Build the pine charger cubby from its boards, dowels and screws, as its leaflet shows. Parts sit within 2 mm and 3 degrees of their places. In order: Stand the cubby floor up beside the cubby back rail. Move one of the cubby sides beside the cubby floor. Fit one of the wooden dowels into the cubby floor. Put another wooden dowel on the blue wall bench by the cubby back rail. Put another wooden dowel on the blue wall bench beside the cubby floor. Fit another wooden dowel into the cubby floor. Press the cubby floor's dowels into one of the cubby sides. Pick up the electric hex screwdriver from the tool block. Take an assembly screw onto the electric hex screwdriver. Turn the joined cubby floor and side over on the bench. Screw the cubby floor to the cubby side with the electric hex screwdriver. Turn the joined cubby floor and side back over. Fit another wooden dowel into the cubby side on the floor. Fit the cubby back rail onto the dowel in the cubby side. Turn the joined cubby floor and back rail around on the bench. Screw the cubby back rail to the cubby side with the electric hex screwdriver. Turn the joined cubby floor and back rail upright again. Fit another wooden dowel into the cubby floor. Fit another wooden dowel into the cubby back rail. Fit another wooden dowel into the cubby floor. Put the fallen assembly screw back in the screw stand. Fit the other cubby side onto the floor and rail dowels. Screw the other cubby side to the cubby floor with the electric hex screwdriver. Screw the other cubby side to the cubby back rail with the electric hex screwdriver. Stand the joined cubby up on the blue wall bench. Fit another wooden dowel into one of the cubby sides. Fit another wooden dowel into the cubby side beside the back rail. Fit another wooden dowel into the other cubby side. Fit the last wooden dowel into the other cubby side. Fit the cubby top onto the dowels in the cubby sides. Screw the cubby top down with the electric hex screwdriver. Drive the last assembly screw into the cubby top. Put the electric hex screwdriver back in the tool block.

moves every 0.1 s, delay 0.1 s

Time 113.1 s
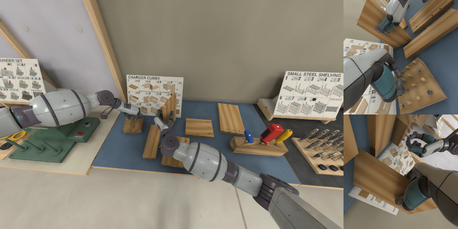C546 R497632379544500590410502544011t523540653i531571654m507572653e597633270 L435651386497597526401500489000t524453633i527432635m509445582e348564286 E505546

L524464493499499500500m500499498
L534459492500498500500
L538461490e504485510
L540462489500499499500e505485511
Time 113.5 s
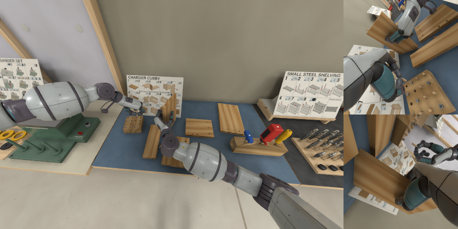C546 R497632379544500590410502544011t523540653i531571654m507572653e597633270 L443637384497597526401500487000t524453633i527432635m509445579e348559287 E505546

Rt504539483m500483491 L539462490500498499500
L538462490
L539462490500498499500
L539462489
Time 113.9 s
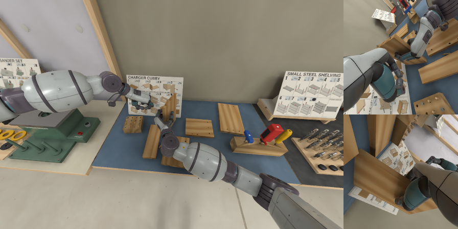C546 R497632379544500590410502544011t522540653i531571654m506572653e597633270 L459621379497596526401501485000t524453633i527432635m509444579e350554292 E505546

L539462489500498499500e512485517
L539462490
L539462490500499500500
L539462490501499500500
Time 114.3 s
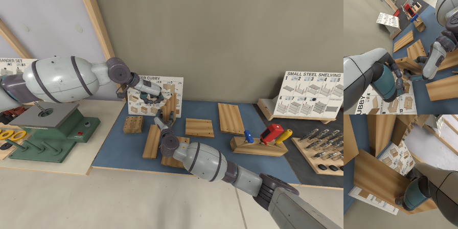C546 R497632379544500590410502544011t522540653i531571654m505572653e597633270 L475605375497596526402502482000t524453633i527432635m509444579e355548299 E505546

L537467490501498499500
Rm502482490 L526486493
L514507496e508500507
L505513499
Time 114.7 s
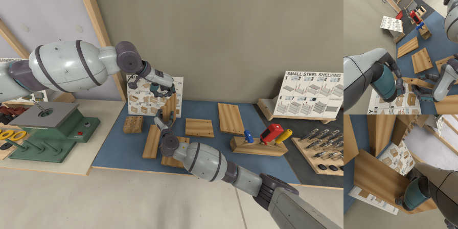C546 R496632379544500590410502544011t523540653i531571654m506572653e597633271 L489593371497596528402502480000t524453633i527432635m509444579e362544307 E505546

Rm499485492 L501506500
hold
hold
L499501501494500503500
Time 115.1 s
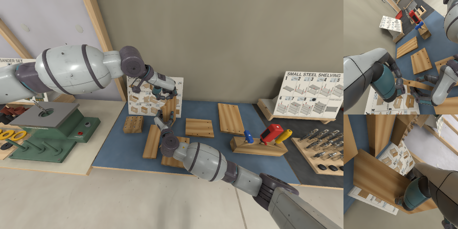C546 R497632380544500590410502544011t523540653i531571654m508572653e597633270 L491596371497596527402502480000t524453633i527432635m509444579e363545307 E505546

L497501502489500505500
L498501503486500506500
L498501502486500506500
L499502502488499505500
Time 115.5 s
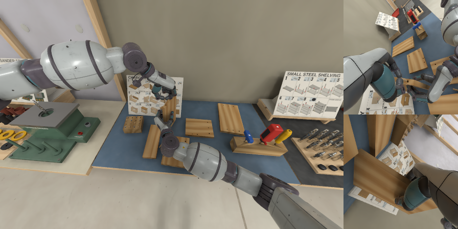C546 R496632380544500590410502544011t523540653i531571654m508572653e597633270 L490597370492598516402495481000t524453633i527432635m509444579e367544310 E505546

L499504502491499504500
L500504502
hold
hold
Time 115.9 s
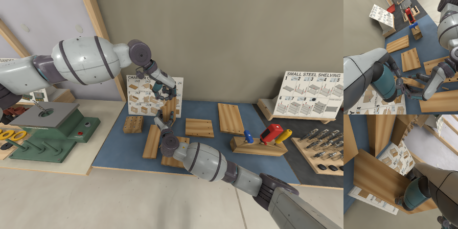C546 R496632379544500590410502544011t523540653i531571654m508572653e597633270 L489598371486599503403487481000t524453633i527432635m509444579e371543314 E505546

hold
L500501501500501500500
hold
L500502501
L501502501
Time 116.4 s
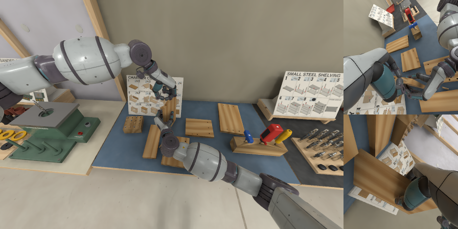C546 R496632380544500590410502544011t523540653i531571654m508572653e597633270 L489598371486599503403487482000t524453633i527432635m509444579e372543314 E505546

L501502501
L501502501
L500502501
L500502501
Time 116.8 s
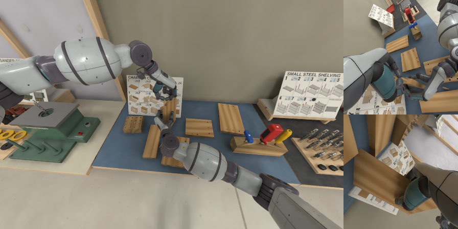C546 R496632380544500590410502544011t523540653i531571654m508572653e597633270 L489599371486599503403487482000t524453633i527432635m509444579e372544315 E505546

L500503501
L500503500
L500504500
L499503500
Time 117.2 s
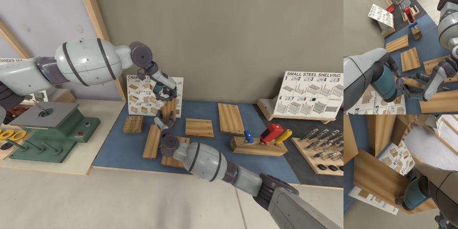C546 R496632380544500590410502544011t523540653i531571654m508572653e597633270 L490600371486599503403487482000t524453633i527432635m509444579e372544315 E505546

hold
hold
hold
L500502500
L500503500
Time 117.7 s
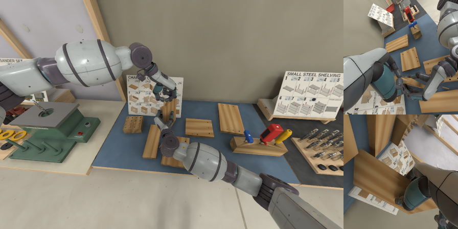C546 R496632380544500590410502544011t523540653i531571654m508572653e597633270 L489601371486599503403487482000t524453633i527432635m509444579e372545315 E505546

L500503500
hold
hold
hold
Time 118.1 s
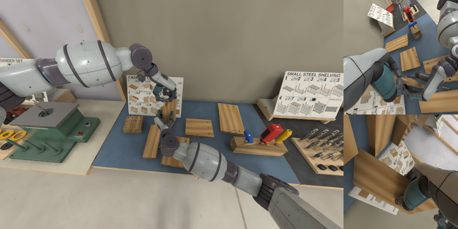C546 R496632380544500590410502544011t523540653i531571654m508572653e597633270 L489601371486599503403487482000t524453633i527432635m509444579e372545315 E505546

Lt501496498i501504498
Lt500501500i500501500
Li500499500
Lt500501500
Lt500502500i500496500m500501502
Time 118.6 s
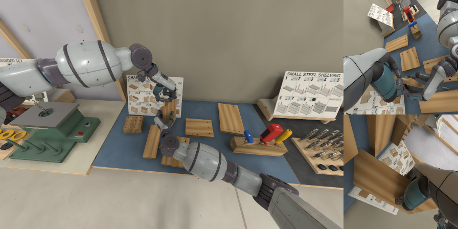C546 R496632380544500590410502544011t523540653i531571654m508572653e597633270 L489601371486599503403487482000t524454633i528433635m509444579e372545315 E505546

Lt500505500i499494500m500501507
Lt500504500i499494500m500500507
Lm500500508
Lm500500507
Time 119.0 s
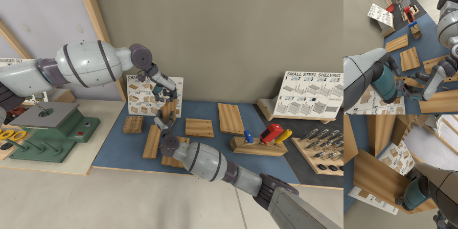C546 R496632380544500590410502544011t523540653i531571654m508572653e597633270 L489601371486599503403487482001t524458633i527427635m509446584e372545315 E505546

Lm500500506
L500499501499500500500
L500498501497499498500e498498499
L500496500496499496500m500500501
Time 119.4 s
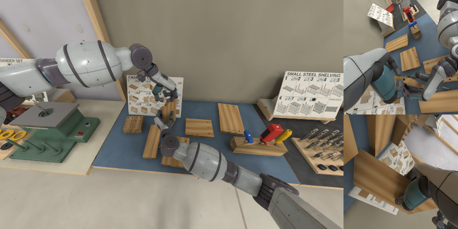C546 R497632380544500590410502544011t523540653i531571654m508572653e597633270 L489601371486599502403487482003t524459633i527425635m509445592e372545315 E505546

L499496500495499495500
L500495501495499495500
L500497501495498496500
L500498500496499497500
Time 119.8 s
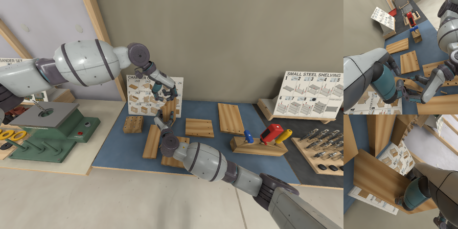C546 R497632379544500590410502544011t523540653i531571654m508572653e597633270 L490599371492600496402492481003t524459633i527425635m509445593e371545314 E505546

L500499500
hold
L500500501
hold
Lt500497500i500503500
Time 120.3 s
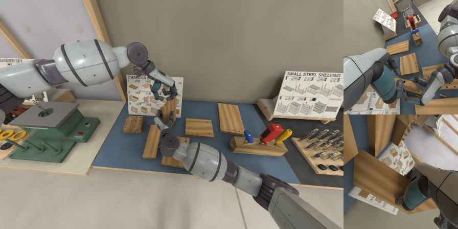C546 R496632379544500590410502544011t523540653i531571654m508572653e597633270 L490599370495600492402494480003t524459633i527425635m509445593e371546314 E505546

Lt500495500i501505500
hold
Lt500496500i501505500
Lt500497500i500505500
Lt500497500
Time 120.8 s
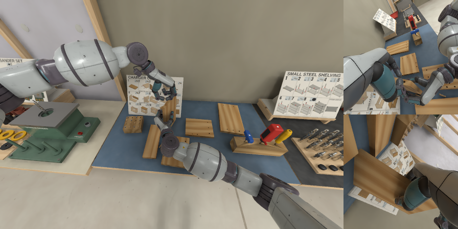C546 R496632379544500590410502544011t523540653i531571654m508572653e597633270 L490599370495600492402494480000t524454633i528430635m509445593e371546314 E505546

Lt500496500i500503500
Lt500501500i500501500
L500502500500500499500t501495497i501506497m500500499
L499505500t500498498i500503498m500501496
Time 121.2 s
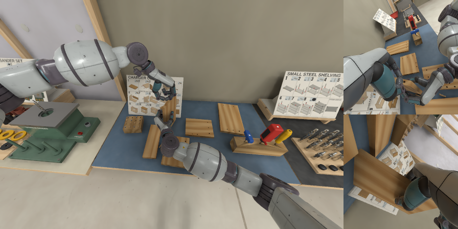C546 R496632379544500590410502544011t523540653i531571654m508572653e597633270 L490599370495600492402494481000t524452634i528434636m509445593e371546314 E505546

Rt505539483 L499509500t501490495i502509495
L499513500t501494497i501506497m500500496
L499516499t500498499i500502499m500500496
L499518499t500500499i500500501m500500496
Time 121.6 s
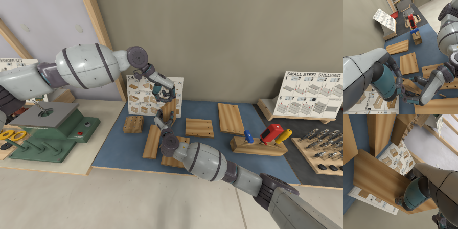C546 R496632379544500590410502544011t523540653i531571654m508572653e597633270 L489603370496600493402494481000t524451633i528436634m509446588e370548313 E505546

L499517499i501500500m500500496e498505498
L499517500e498504498
L499513500t500499500i500500499m500499499
L499510499500499500500m500500501
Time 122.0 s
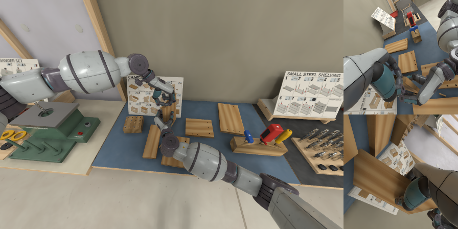C546 R496632380544500590410502544011t523540653i531571654m508572653e597633271 L489608370496600493402495480000t524452632i529436633m509446584e370550313 E505546

Lt502491496i501507497m500500502
Lt504483491i503515492m500500501
Lt504479488i503519489m500499497
Lt504479488i503519489m500500496
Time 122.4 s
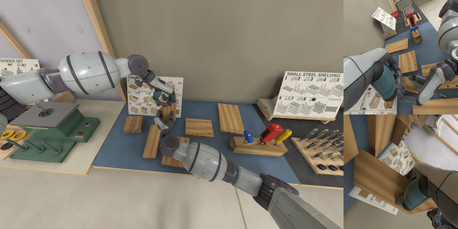C546 R497632380544500590410502544011t523540653i531571654m508572653e597633271 L489609370497600493402495480000t524450631i529436633m509446585e370551313 E505546

hold
L499503501t504481490i503516490m500500499
L499493501t502492495i501506496m500500505
L500480502t501504500i499493501m500500508
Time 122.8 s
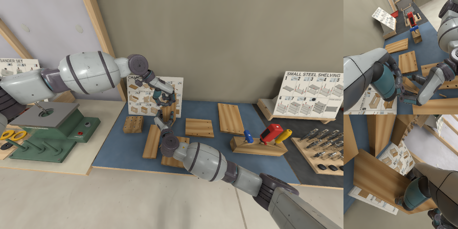C546 R496632380544500590410502544011t523540653i531571654m508572653e597633271 L489608370497600493402495480000t523450632i529436633m509445581e370551312 E505546

L501467503t501509501i498489502
L501470503m499500507e501485502
L501485501
Lt500502501
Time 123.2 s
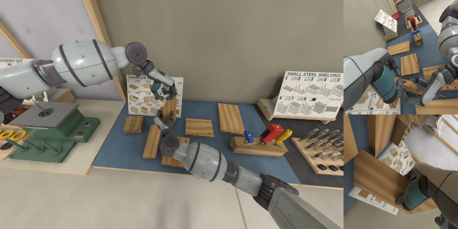C546 R496632379544500590410502544011t523540653i531571654m508572653e597633271 L489597371496600493402495480001t524457633i527426635m509446591e370546313 E505546

Lm500500501
hold
hold
L483496500503501500500t500501500i500498500
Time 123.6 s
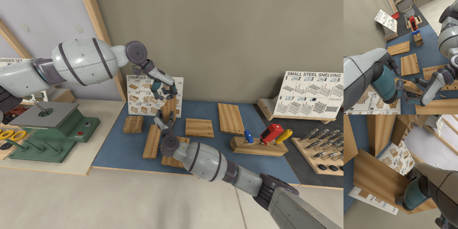C546 R497632379544500590410502544011t523540653i531571654m508572653e597633270 L490597370496600493402495480003t524459633i527425635m508446593e370546313 E505546

L465492500507502500500t500502500
L451496500510503500500e464498467
L449506499510503500500t500501500e464501464
L453520499509503500500e468507465
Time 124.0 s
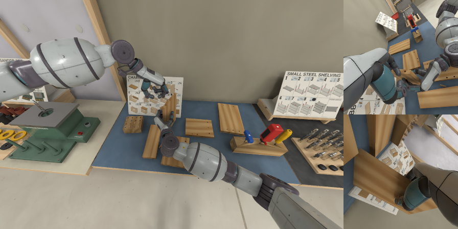C546 R497632380544500590410502544011t523540653i531571654m508572653e597633271 L475596371496600503402497482005t524460633i527424635m508446593e362545306 E505546

L460533500508503500500e473512468
L468543500506502500500e480514474
L473547501505502500500
L476550500505501501500
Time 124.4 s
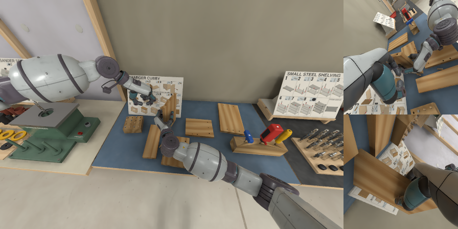C546 R497632379544500590410502544011t523540653i531571654m508572653e597633271 L460609371497599514401499485005t524460633i527423635m508446593e350549292 E505546

L477551500505501501500
L477550500505501500500e491513484
L477549500505501500500e492512485
L478548500505501500500e493512486
